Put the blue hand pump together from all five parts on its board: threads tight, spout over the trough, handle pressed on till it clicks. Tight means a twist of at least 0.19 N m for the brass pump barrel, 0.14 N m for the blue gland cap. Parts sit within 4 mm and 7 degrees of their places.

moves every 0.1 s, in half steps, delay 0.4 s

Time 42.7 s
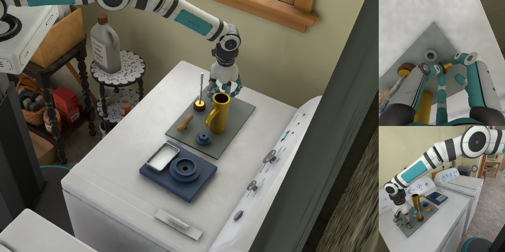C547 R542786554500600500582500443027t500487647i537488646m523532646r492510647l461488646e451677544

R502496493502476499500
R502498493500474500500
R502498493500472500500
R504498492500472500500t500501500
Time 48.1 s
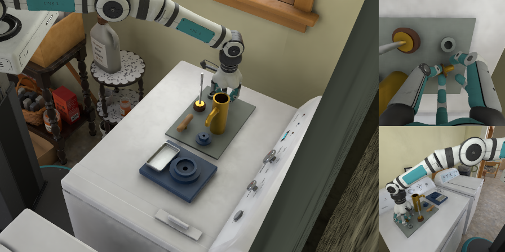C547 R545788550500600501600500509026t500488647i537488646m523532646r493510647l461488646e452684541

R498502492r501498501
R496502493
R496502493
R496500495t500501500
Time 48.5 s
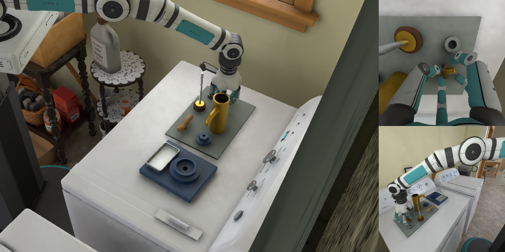C547 R544789548500600501600500509027t500487646i537488646m523532646r492511646l461488646e452684540

R497500497t500501501r501499498
Rt500501501
Rt500501501r500501499
Rt500501500
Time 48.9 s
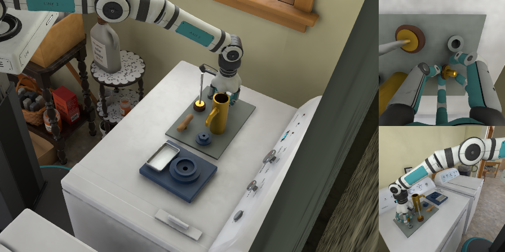C547 R544790547500600501600500509027t500487646i537488646m523532646r492510647l461488646e452684540

Rt500501499r500501501
Rt500500498
Rt500499497
Rt500499499
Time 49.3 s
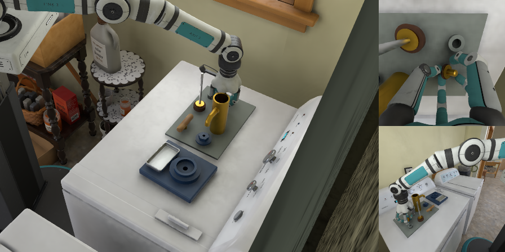C547 R544791546500600501600500509026t500488648i537488646m523532646r493509646l461488646e452685540

Rt500490498r495506500l502500500
Rt500489499
Rt500487500
Rt500484502r496506499
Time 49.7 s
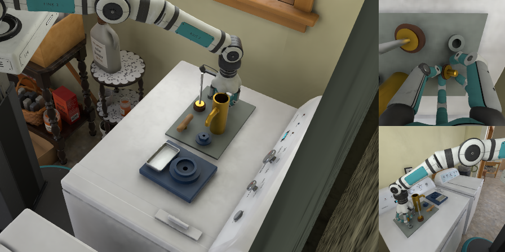C547 R544791546500600501600500509026t500489646i537488646m523532646r493510647l461488646e452685540

Rr496506499
Rr496506499
Rt500498501r494508501
Rr494508501
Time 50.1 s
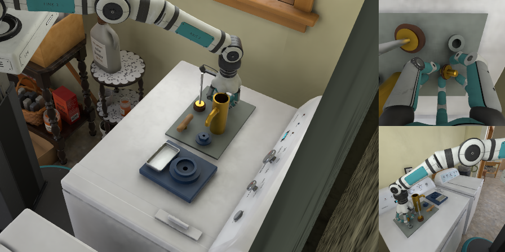C547 R544791546500600501600500509038t500477644i537488646m523532646r489515646l463488646e452685540

hold
hold
R498496507500498500500
R500496515500494500500
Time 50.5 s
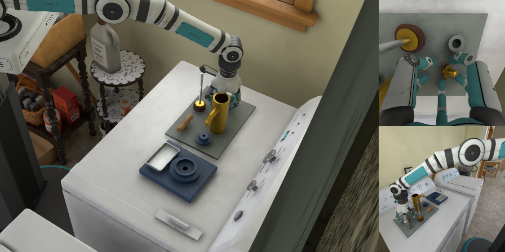C547 R544791546500600501600500509051t500465646i537488646m523532646r484522646l463488646e452685540

R502498518499494498500
R500498515499496498500
R497498509
R496498501500498500500
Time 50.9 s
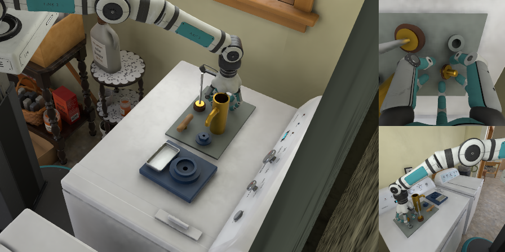C547 R544791548499600501599500511056t500466647i537488646m523532646r480528646l463488646e452686540

hold
hold
R496496499i492503501m495493501
Ri493502502m496494502
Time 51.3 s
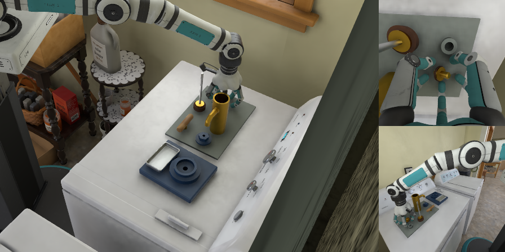C547 R545791550500600500599500513056t500466647i537488646m523532646r480528646l463488646e451687542

Ri493502502m496494502
Ri492503501m495494501
Ri491503499m494493500
Ri490503498m494491498
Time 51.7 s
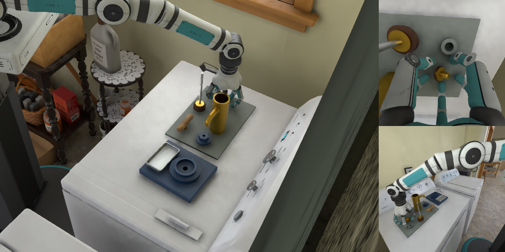C547 R545791550500600500599500514054t500466647i534489647m521529647r480528646l463488646e451687542

Rm495493498
hold
hold
R496496495
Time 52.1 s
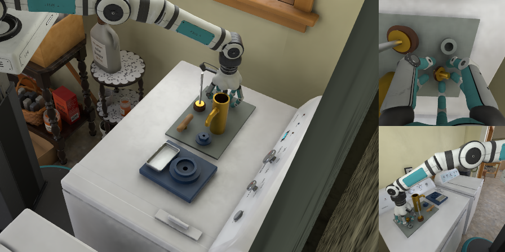C547 R545791550500600500599500514046t500466647i523492648m515521648r480528646l463488646e451687542

R496494493
R496492493
R496490493
R496490493
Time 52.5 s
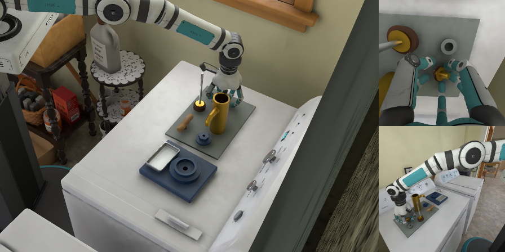C547 R545791550500600500599500514043t500466647i520493647m512516647r480528646l463488646e451687542

R496488493
R495488491
R495488489
R495488489
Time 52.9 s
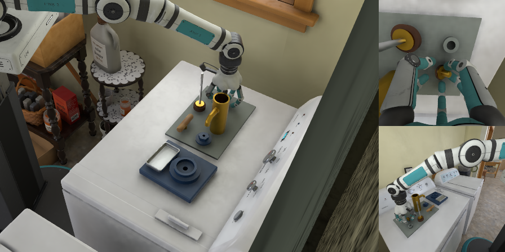C547 R545790549500600500599500514043t500466647i520493647m512516647r480528646l463488646e451686541

R495488489
R495492489
R495494489
R495494489
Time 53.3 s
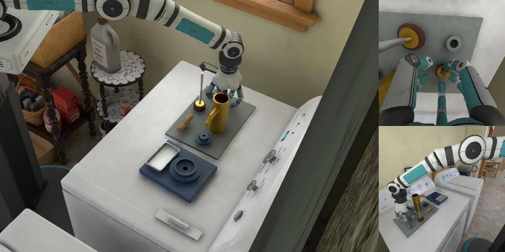C547 R545787547500600500599500514043t500466647i520493647m512516646r480528646l463488646e452682540

hold
R497494497
R499494503
hold
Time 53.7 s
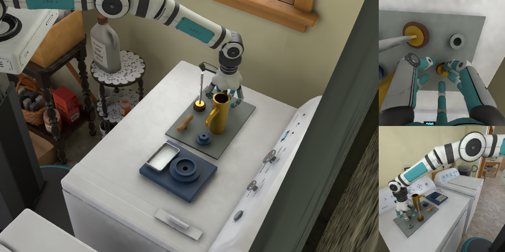C547 R544787545500600500599500514043t500466647i520493647m512516646r480528646l463488646e452680539

hold
hold
Rt500510500r504494501l508503500
Rt500514500l507502502
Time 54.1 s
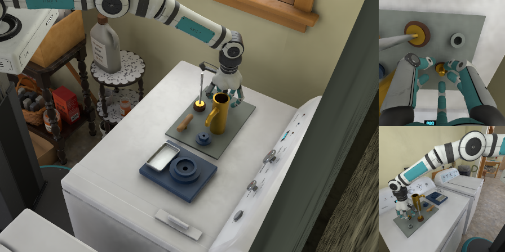C547 R544786546500600500599500514043t500466647i520493647m512516646r480528646l463488646e452680539

Rr504494501l507502502
Rr505493500l507502501
Rr505494499l508503500
Rl509503499
Rl510503498
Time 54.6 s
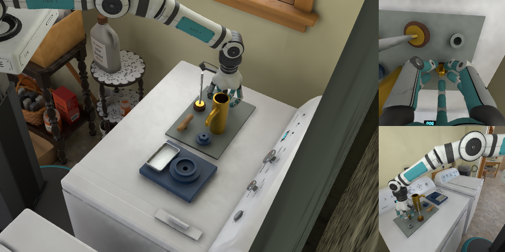C547 R544786546500600500599500514031t500478647i519493647m512516646r483523648l469490648e452680539

hold
hold
R496498499t500504500i497502500m498497500r502497500l503501500
Rt500505500i495502500m497496500r504494500l504502500
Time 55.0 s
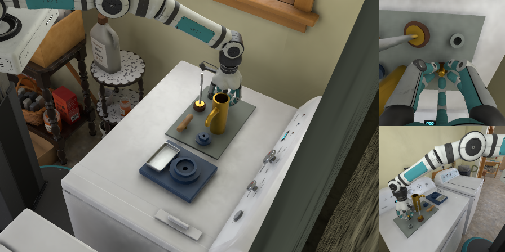C547 R544786546500600500599500514025t500479647i519493647m512516646r488517647l478493648e452680539

R496498499t500505500i495502500m497496500r503496500l505502500
Rt500505500i495502500m497496500r503495500l505502500
Rt500505500i495502500m497496500r503495500l505502500
Rt500503499i495501498m497496498r503496498l505501498
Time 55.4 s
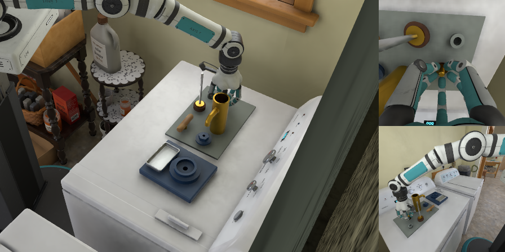C547 R544786546500600500599500514022t500481647i518494647m511515647r489516647l483494647e452680539

Rt500511493i484505489m490486489r510486489l517505489
Rt500519487i474508480m484478480r516478479l526508479
Rt500518488i476508482m485480482r515480482l524508481
Rt500518487i474509480m485479480r516479480l526509479
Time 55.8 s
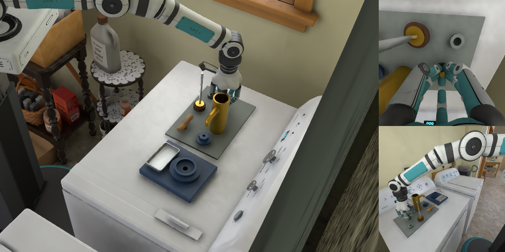C547 R544786546500600500599500514011t500487647i513496647m508511647r492511648l488496648e452680539

Rt500520485i472510477m483476478r517477478l528510477
Rt500521484i470510475m482475476r518476476l529510475
Rt500523483i468511472m481473473r519474473l532511472
R497494497t500524482i467511470m480472471r520472471l533511470
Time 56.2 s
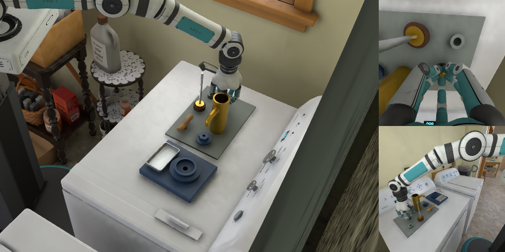C547 R544786546500600500599500514007t500488646i512496646m507510646r493509646l489496646e452680539

R497478497i466511469m480471470r520472470l533511469
R495454497500498500500
R494426495500488500500
R494404494500480500500
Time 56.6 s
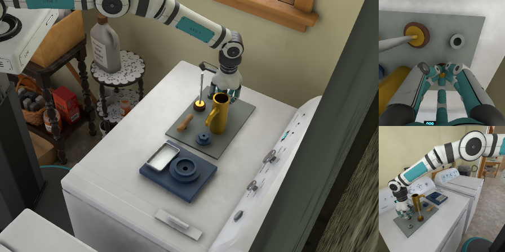C547 R544786546500600500599500514007t500489645i511496645m507510645r493509645l490497645e452680539

R491392484500474500500
R486390475500472500500
R481396460500472500500
R474404445501472502500
